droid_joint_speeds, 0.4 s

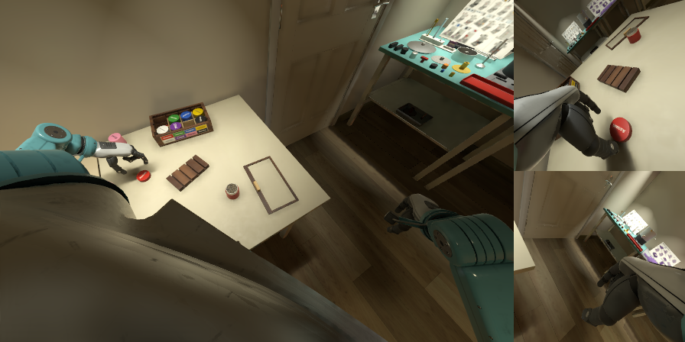R joints 23 33 -33 126 11 -92 48, 446 -199 142, 1 0 -100, 99 -10 1, 33, tips 16 14 124, 15 79 125, 6 44 74. L joints -38 45 49 78 98 -68 -78, 207 618 65, 0 0 -100, -91 41 0, 41, tips 15 -8 124, 15 -85 125, 7 -43 74. Torso joints 328. Base. Head 31 57. Camera 120 37 620, 46 28 -84, 52 -85 0

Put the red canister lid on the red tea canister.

[0.00, 0.00, 0.00, 0.00, 0.00, 0.00, 0.00, 0.66, 0.000, 0.000, 0.000, 0.000, 0.000, 0.000, 0.000, 0.000, 0.000, 0.00, 0.01, -0.01, 0.01, 0.01, -0.05, -0.06, 0.57, 0.000, 0.000, 0.000, 0.000, 0.000, 0.000, 0.000, 0.000, 0.000, 0.000, 0.000, 0.000, 0.000, 0.00, 0.00]
